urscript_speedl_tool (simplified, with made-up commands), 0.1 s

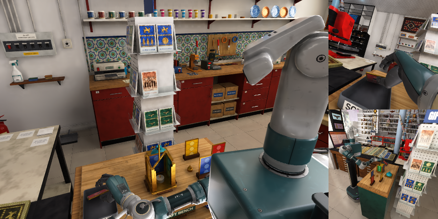R -257 576 556, -73 55 40, -25 -77 59, 29, tips 15 21 124, 24 66 126, 7 66 125, -10 40 62, -21 38 57. Base. Camera 1482, -1 40 92, 100 2 0

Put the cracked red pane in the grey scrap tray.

speedl(in_tool([-0.022, -0.067, 0.003, 0.15, -0.02, 0.06]), a=5)
rq_move(180)
set_thumb([0.000, 0.000, 0.000])
set_index([0.000, -0.004, -0.010])
set_middle([0.000, 0.000, 0.000])
set_ring([0.001, 0.005, 0.010])
set_little([0.000, 0.000, 0.000])
set_base([0.000, 0.000, 0.00])
